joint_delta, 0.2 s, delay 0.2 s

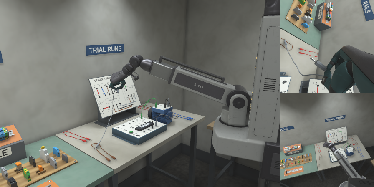R joints -7 108 94 -2 -62 -43, 733 64 337, 31 -40 -86, 78 63 -1, 0, tips 18 42 103, 19 54 103, 7 32 70, -8 29 64, -17 31 56. Torso joints 704. Base. Camera 34 1213 667, 41 -88 -26, -91 -42 -1

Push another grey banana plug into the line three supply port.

R488424493169488838500t500504498i501494496m500500501r500501500l501500501 B500500500
